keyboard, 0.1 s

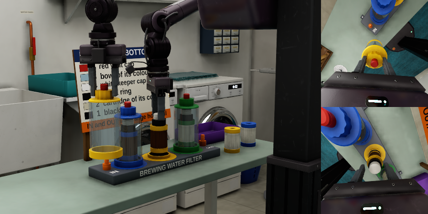R -8 271 1503, 1 100 0, -27 0 96, 58. L -146 164 1248, 1 100 1, 98 0 -19, 46. Base. Camera 1218, 0 16 99, 100 0 0

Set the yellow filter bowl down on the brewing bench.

L> a6 f22 s3 e1 x9
